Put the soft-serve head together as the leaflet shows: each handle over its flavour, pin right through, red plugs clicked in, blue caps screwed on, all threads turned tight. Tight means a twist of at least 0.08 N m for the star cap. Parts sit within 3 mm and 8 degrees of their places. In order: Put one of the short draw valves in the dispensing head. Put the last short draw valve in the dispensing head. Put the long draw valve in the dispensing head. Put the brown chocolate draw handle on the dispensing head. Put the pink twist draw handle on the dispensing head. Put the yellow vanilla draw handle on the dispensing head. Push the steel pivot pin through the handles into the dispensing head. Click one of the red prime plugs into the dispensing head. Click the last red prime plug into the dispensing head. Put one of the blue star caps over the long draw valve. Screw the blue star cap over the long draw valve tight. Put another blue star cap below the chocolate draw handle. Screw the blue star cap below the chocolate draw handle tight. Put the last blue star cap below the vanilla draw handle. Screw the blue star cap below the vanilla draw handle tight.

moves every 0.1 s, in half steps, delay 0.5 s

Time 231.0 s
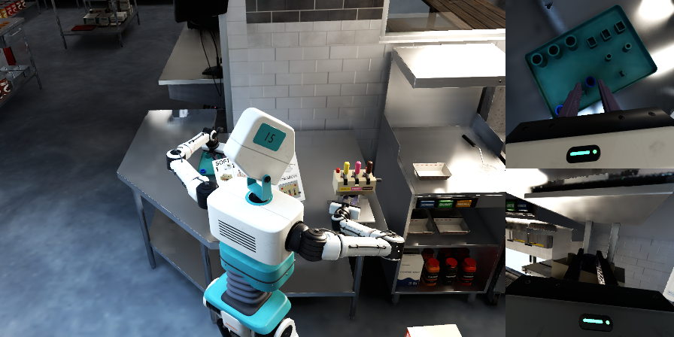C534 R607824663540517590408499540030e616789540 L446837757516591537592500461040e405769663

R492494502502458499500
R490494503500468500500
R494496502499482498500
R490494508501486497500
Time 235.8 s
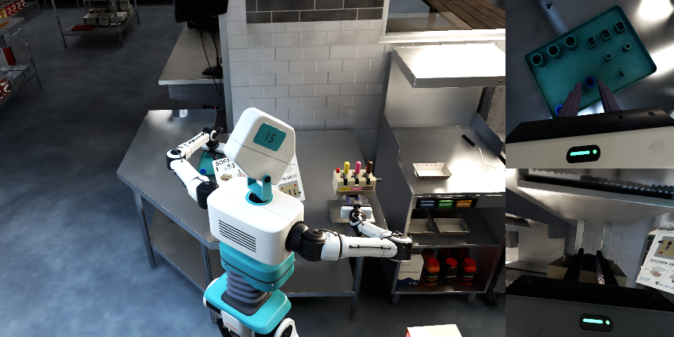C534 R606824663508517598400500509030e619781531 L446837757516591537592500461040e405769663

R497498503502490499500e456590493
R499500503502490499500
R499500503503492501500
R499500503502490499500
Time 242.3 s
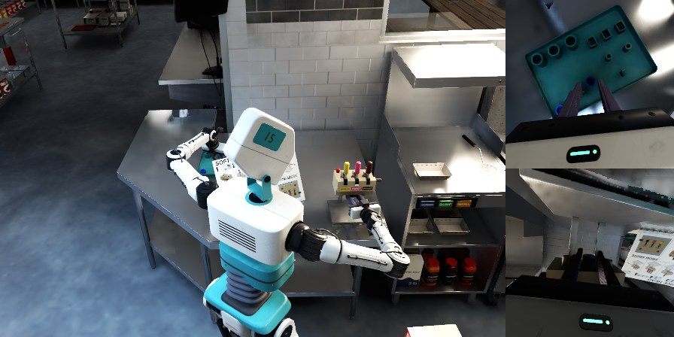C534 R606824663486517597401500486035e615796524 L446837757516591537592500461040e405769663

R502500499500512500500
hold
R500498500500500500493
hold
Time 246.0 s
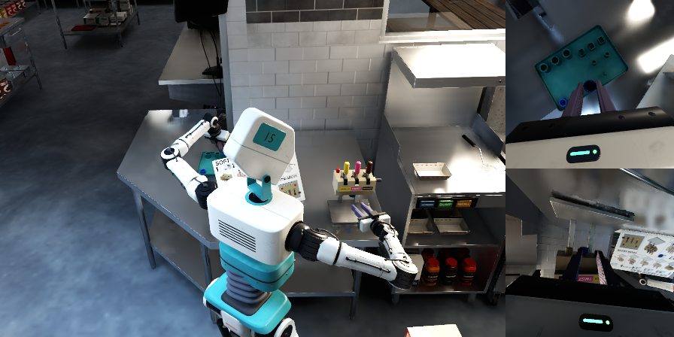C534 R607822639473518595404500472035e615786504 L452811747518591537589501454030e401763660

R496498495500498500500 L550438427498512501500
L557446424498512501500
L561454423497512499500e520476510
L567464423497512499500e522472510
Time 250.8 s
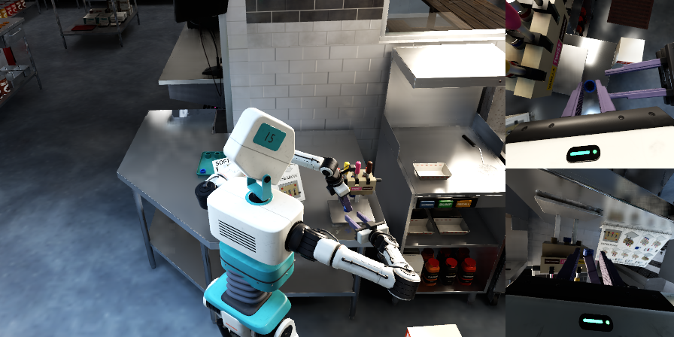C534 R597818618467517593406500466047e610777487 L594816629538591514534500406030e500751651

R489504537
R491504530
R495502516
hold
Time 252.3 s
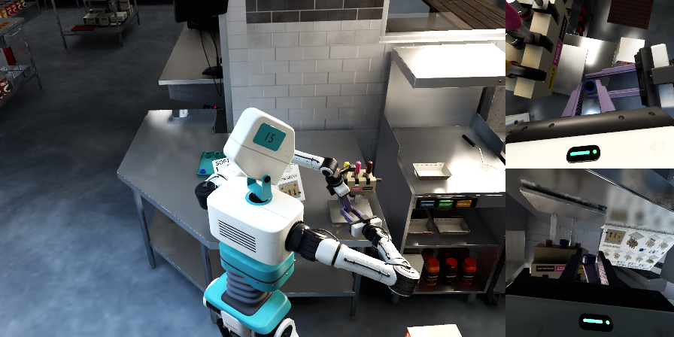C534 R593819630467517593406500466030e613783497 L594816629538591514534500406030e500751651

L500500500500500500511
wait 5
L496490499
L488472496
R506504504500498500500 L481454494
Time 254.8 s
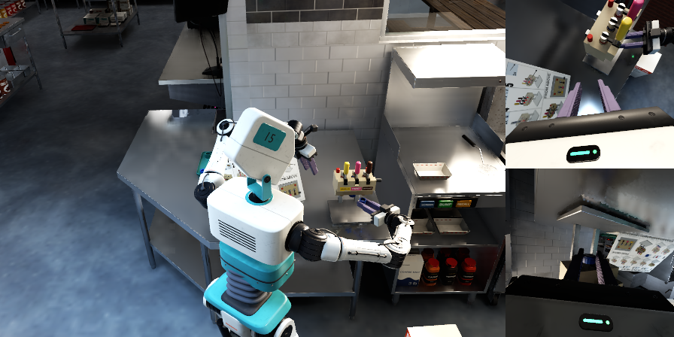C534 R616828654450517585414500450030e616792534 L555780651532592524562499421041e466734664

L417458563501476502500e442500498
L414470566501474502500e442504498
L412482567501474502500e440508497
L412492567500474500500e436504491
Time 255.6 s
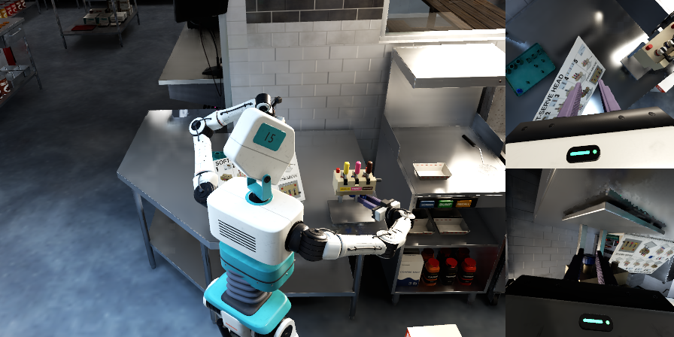C534 R618828662448517584415500447030e612793547 L516759680521592533586499449041e437731665

L424552557501476502500
L428562555501476502500
L429568553500478500500
L428570551500478500500
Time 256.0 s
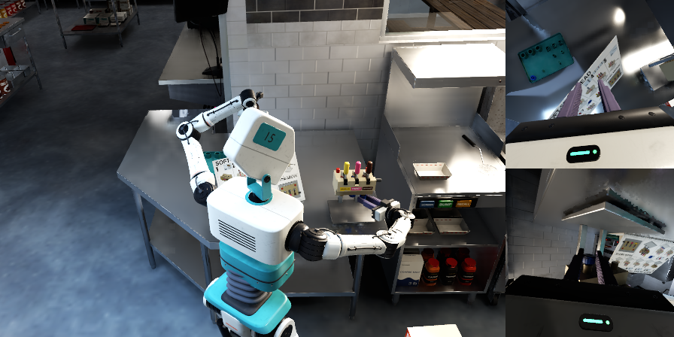C534 R618828662448517584415500447030e612793547 L499761693515592536594499465041e423734663

L431568552500478500500
L433568552501478502500
L432570550501478502500
L430568550500480500500
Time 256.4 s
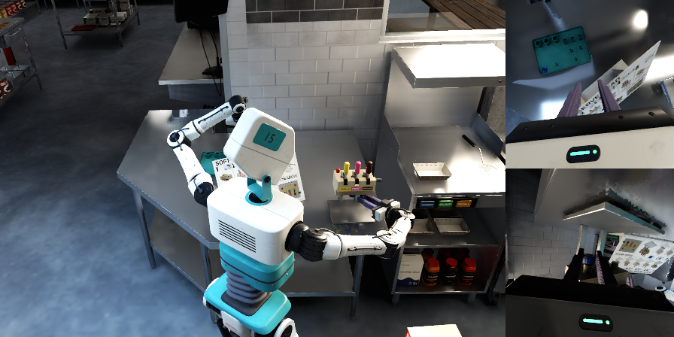C534 R618828662448517584415500447030e612793547 L479775707507592538599499485041e412744662

L428568551500480500500
L430570550500478500500
L433570552501478502500
L431568552501478502500
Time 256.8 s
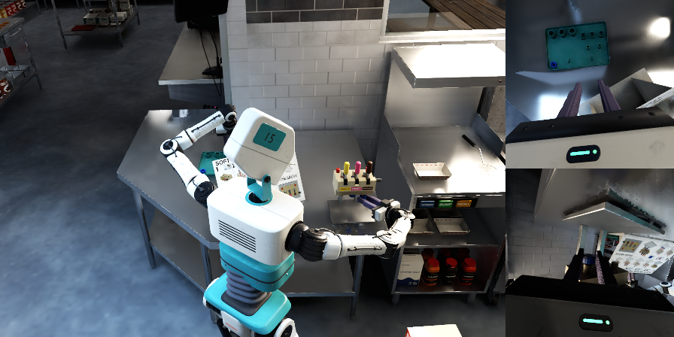C534 R618828662448517584415500447030e612793547 L463790719500593538600500501041e403754660

L430568550500478500500
L430568550502478499500
L432568550502480499500e505500503
L438566548500480500500e509500508
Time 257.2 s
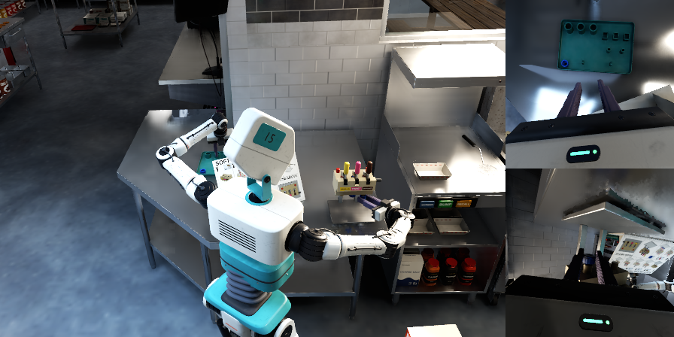C534 R618828662448517584415500447030e612793547 L448806730494593537598500518041e397761657

L447558543502482499500e514504512
L460552532503488501500
L480540523
L494528515
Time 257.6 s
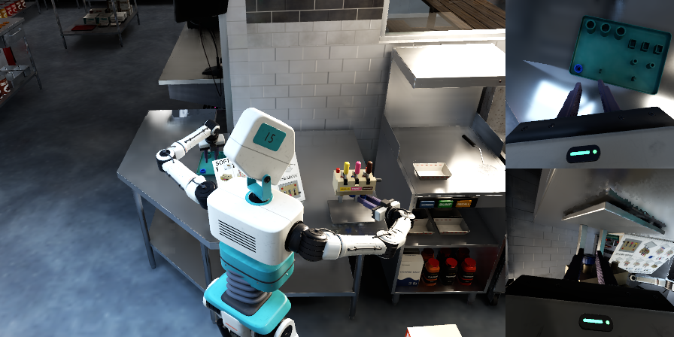C534 R618828662448517584415500447030e612793547 L432822741487593535594500534041e396764656

L498512507500500500500
L500502500
hold
hold
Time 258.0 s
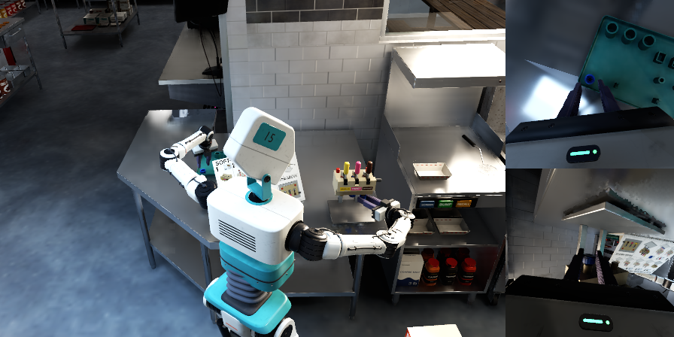C534 R618828662448517584415500447030e612793547 L421834749483593533589500545041e399765659

hold
R503496501500506500500
R503492501500516500500
R502492499500528500500
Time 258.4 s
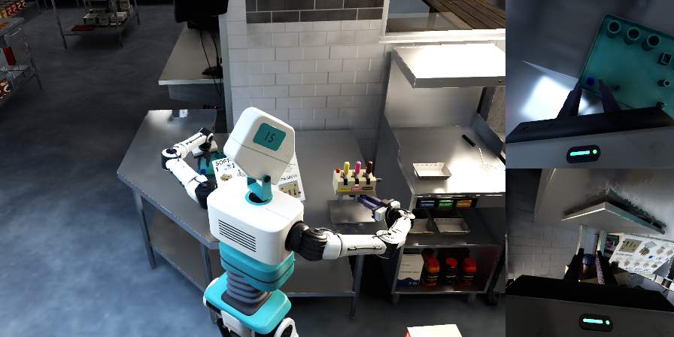C534 R618828662448517584415500447030e612793547 L420837750483593533589500545041e400765660

R502494499500540500500
R503494501500550500500
R503494501500558500500
R503492501500560500500
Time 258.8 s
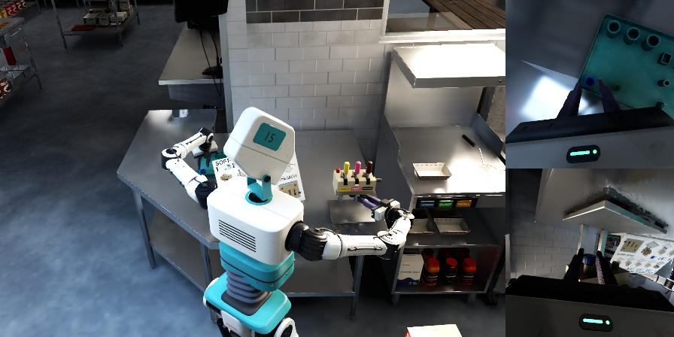C534 R618827663451517585413500450030e613793546 L420837750483593533589500545041e400765660

R503492501500558500500
R504494501500554500500
R504494501502546499500
R504494499502534499500
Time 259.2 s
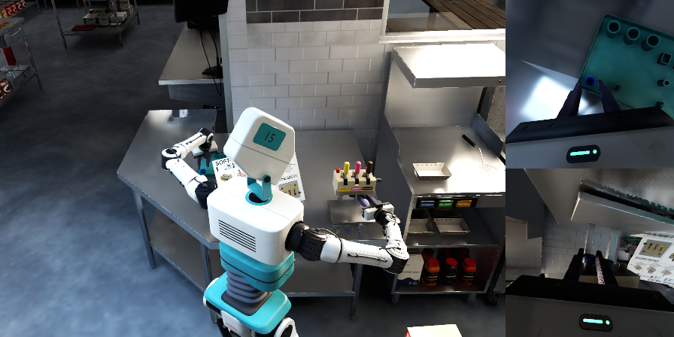C534 R618826663476518595403500476030e616793529 L420837750483593533589500545041e400765660

R504496499502522499500
R502494499500510500500
R502494499500504500500
R503496501502494499500
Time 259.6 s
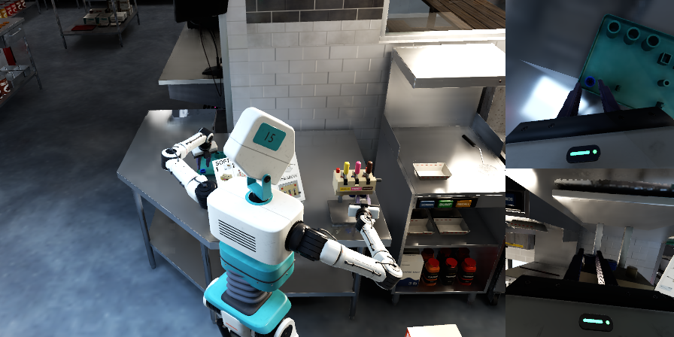C534 R619825663519519596402500520030e610806523 L420837750483593533589500545041e400765660

R501496502502482499500
R499496503502466499500
R497496503502456499500
R497496503502452499500
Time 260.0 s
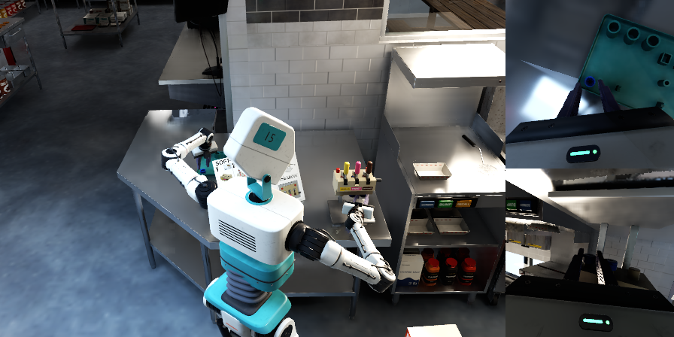C534 R619825663535519592407500536030e605813526 L420837750483593533589500545041e400765660

R497496503502452499500
R497496503502452499500
R499496503502454499500
R499496503500454500500
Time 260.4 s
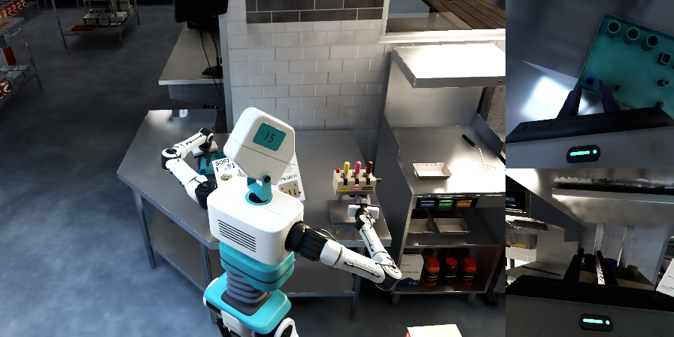C534 R619824663516518597401500516030e609808523 L420837750483593533589500545041e400765660

R499496503500456500500
R499496503502466499500
R499498503503480501500
R498504501501490502500
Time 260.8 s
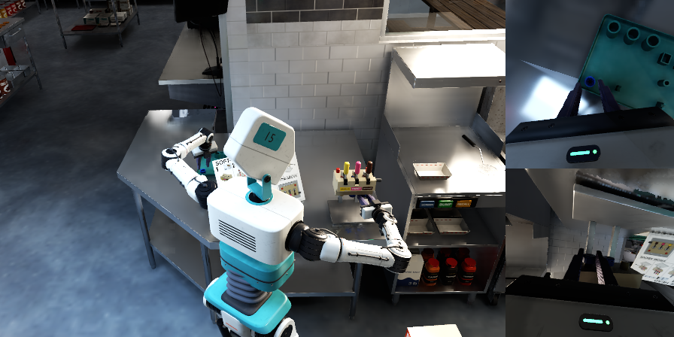C534 R618824662478518596403500477030e617790527 L420837750483593533589500545041e400765660

R500508500
R500510500500500500500
hold
hold
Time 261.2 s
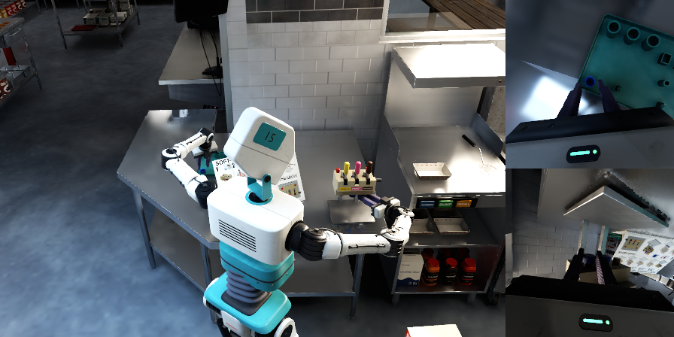C534 R618824662450518585414500449030e615787543 L420837750483593533589500545041e400765660

R500506500
R500502500500500500510
R500502500500500500505
hold
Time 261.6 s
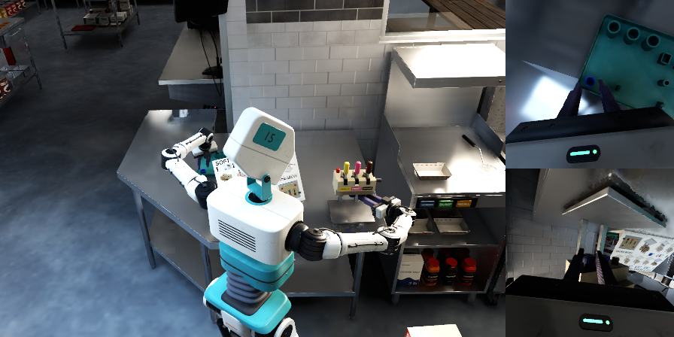C534 R618824662447517583415500447030e614788548 L420837750483593533589500545041e400765660

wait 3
R500500500500502500500
R501500502500512500500
R503500501500524500500
R503498501500538500500
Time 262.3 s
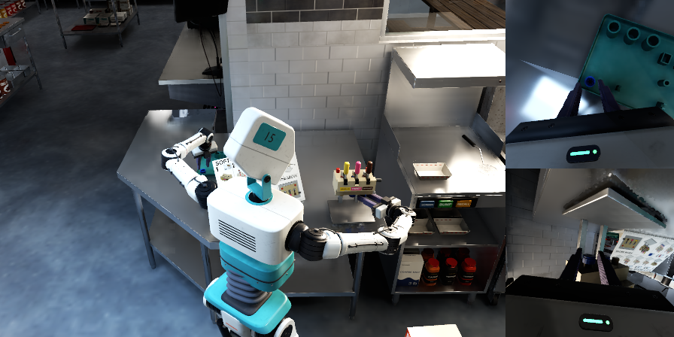C534 R618825662447517583416500447035e614788547 L420837750483593533589500545041e400765660

R503496501500548500500
R503498501500554500500
R503500501500558500500
R502504499500562500500e460600462
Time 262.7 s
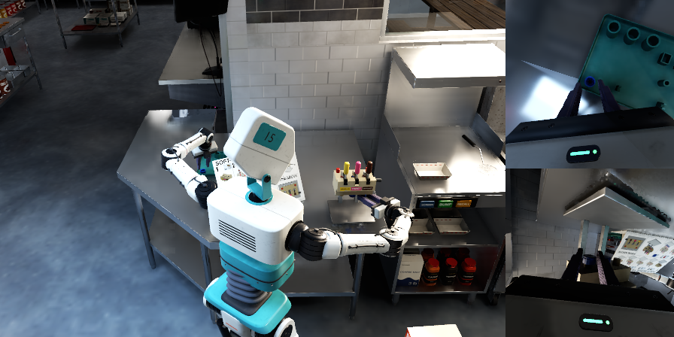C534 R618825663453517587412500452035e615788544 L420837750483593533589500545041e400765660

R506502498499562498500e446614490
R508498498500556500500
R508498498500542500500
R504498499502524499490
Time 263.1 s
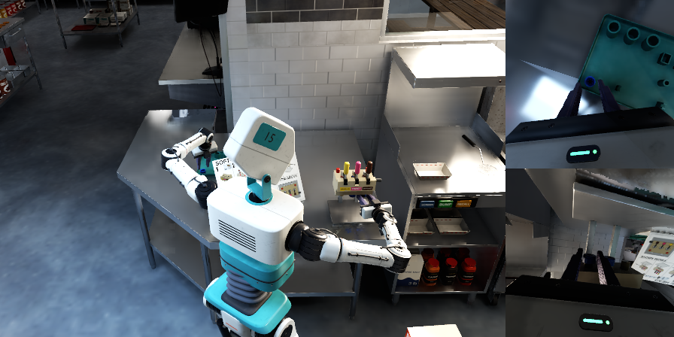C534 R618824663488517598401500488035e617791527 L420837750483593533589500545041e400765660

R503500501503510501500
hold
hold
R498500501
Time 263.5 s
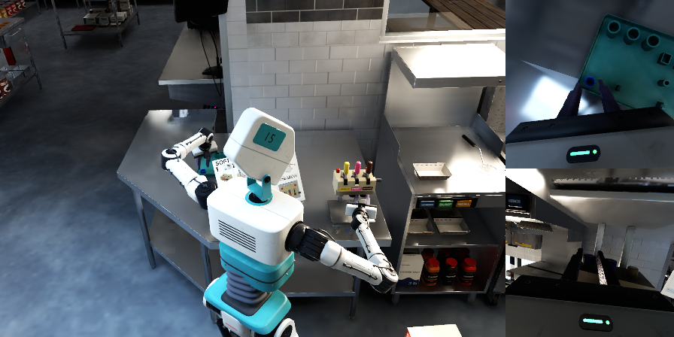C534 R619825663526518595404500527035e607811524 L420837750483593533589500545041e400765660

hold
hold
hold
R502500499499496498493
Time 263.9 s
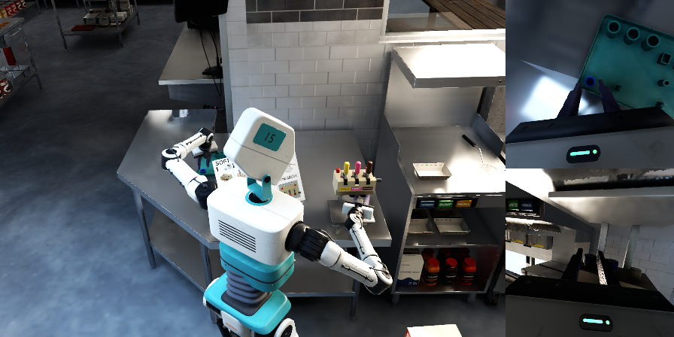C534 R620824662537517591407500537035e603817526 L420837750483593533589500545041e400765660

R500500500499488498500
R501500502500476500504
R499502503500462500500
R497502503499454498500
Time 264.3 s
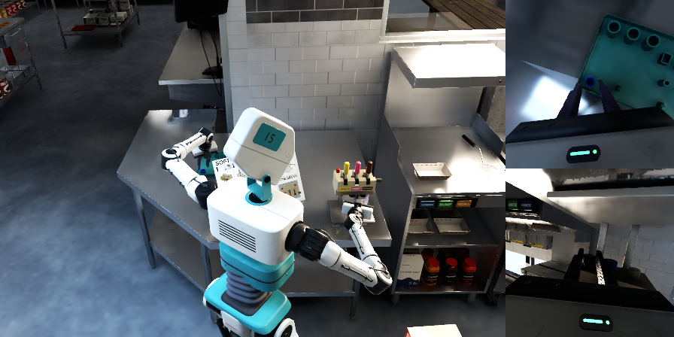C534 R619824663537517591407500537030e603817526 L420837750483593533589500545041e400765660

R495502504499452498500
R496500501500450500500
R496500501500450500500
R498500501499452498500
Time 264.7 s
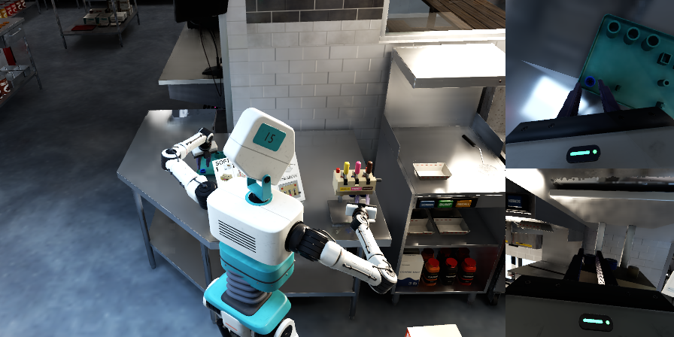C534 R619824663522517596403500523030e606812524 L420837750483593533589500545041e400765660

R499500503499454498500
R498502501500462500500
R498502501500474500500
R500500500499484498510
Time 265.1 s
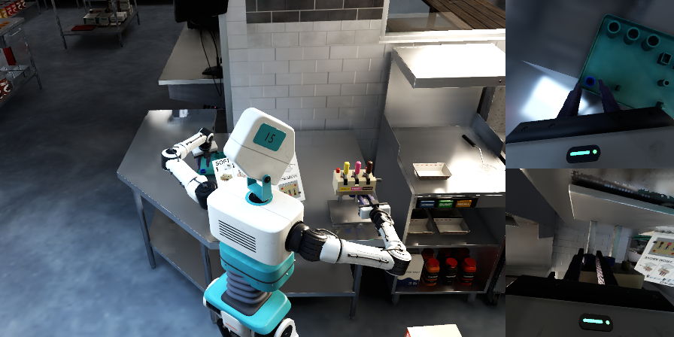C534 R618824663483517597402500482030e616792525 L420837750483593533589500545041e400765660

R500502500500494500506
hold
hold
hold
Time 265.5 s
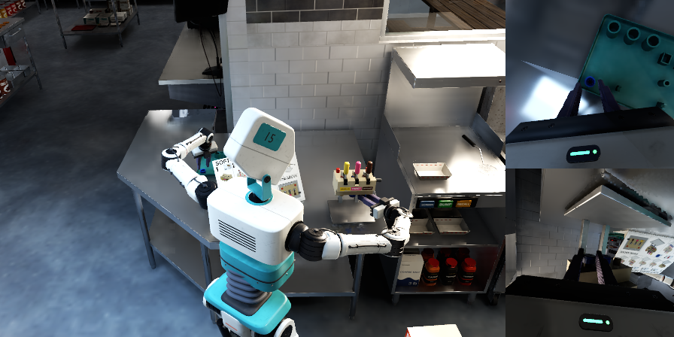C534 R618824662451517586413500451030e616786542 L420837750483593533589500545041e400765660

hold
hold
hold
R501500502499506498500
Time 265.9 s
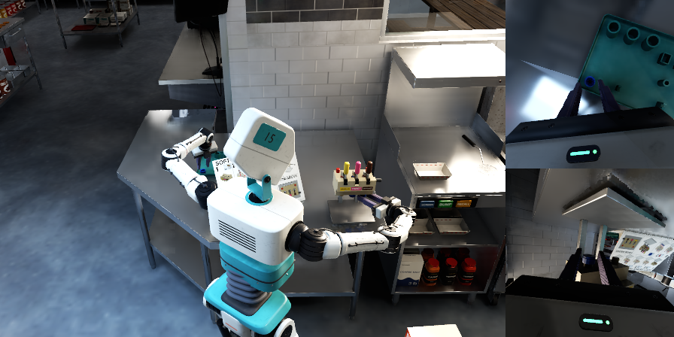C534 R618824662447517583415500447040e614787548 L420837750483593533589500545041e400765660

R501500502499516498500
R503498501500528500500
R503500501501542502500
R503498501502550499500
R502500499500552500500
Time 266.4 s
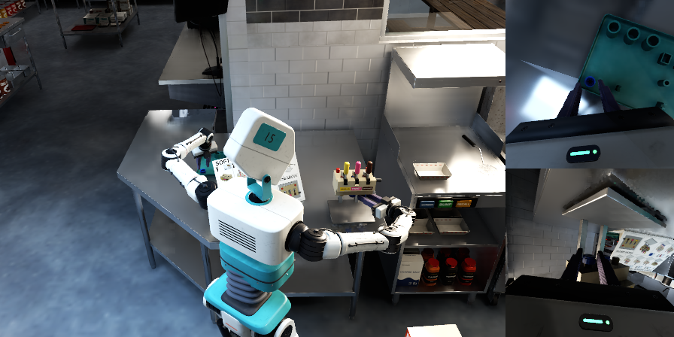C534 R618825662448517584415500447036e614787547 L420837750483593533589500545041e400765660

R501500502500550500500
R503502501500552500500
R504502499500556500500e442618490
R509502495500554500500
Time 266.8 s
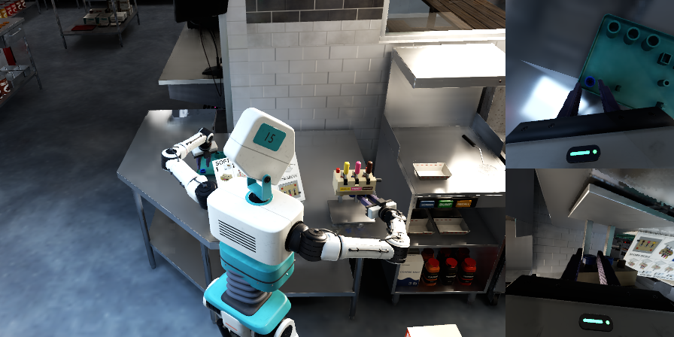C534 R618824663471517594404500471036e617787534 L420837750483593533589500545041e400765660

R508496498502542499500
R506500500500528500489
hold
hold
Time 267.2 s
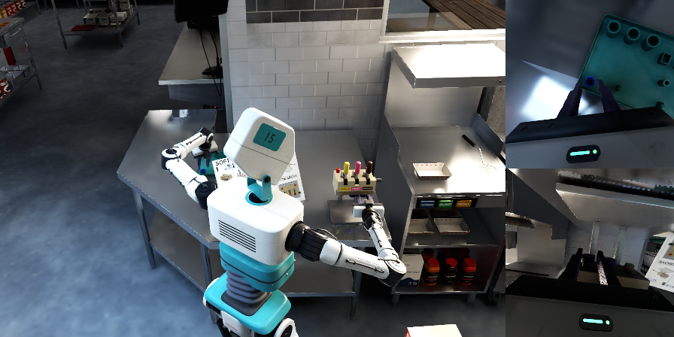C534 R618825663510518598401500510036e613802523 L420837750483593533589500545041e400765660

R502500499500502500500
hold
R502500499502500499493
R502500499502498499500
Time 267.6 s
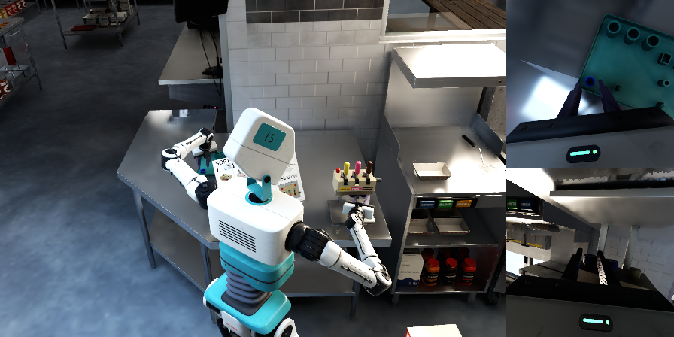C534 R620824662536518591407500537036e602818526 L420837750483593533589500545041e400765660

R502500499500490500500
R500500500500478500500
R499502503500464500500
R495502504500454500500
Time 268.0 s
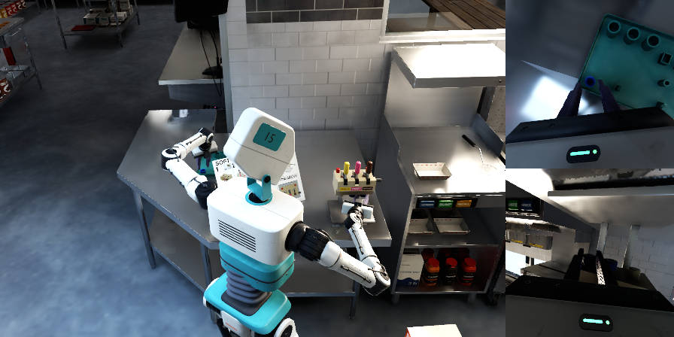C534 R619824663537518591407500537030e602818526 L420837750483593533589500545041e400765660

R495500504500454500500
R496500501500456500500
R498500501500452500500e528422539
R498500501500450500500
